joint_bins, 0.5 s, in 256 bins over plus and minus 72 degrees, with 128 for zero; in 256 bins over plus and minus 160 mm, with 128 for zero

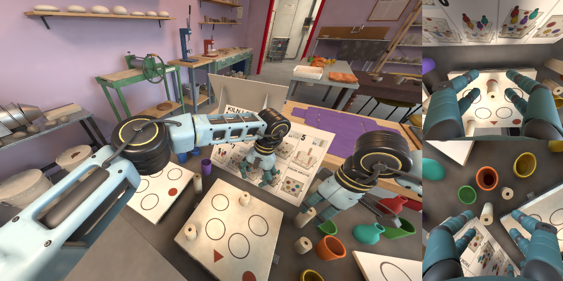R joints 102 81 -92 134 -83 95 113, 348 -282 150, 0 0 -100, -50 87 0, 61, tips 19 -39 131, 19 39 131, -19 38 131, -19 -39 131. L joints 100 -11 -99 60 -76 86 -50, 462 -122 131, 0 1 -100, -50 -86 -1, 44, tips 19 30 131, 19 -30 131, -19 -30 131, -19 30 131. Torso joints 620. Base. Camera 140 4 551, 77 7 -63, 9 -100 0

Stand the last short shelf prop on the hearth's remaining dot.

128 128 128 128 128 128 128 140 128 128 128 128 128 128 128 128 128 128 128 128 128 128 128 127 128 128 128 101 128 128 128 128 128 128 128 128 128 128 128 128 128 130 170 105
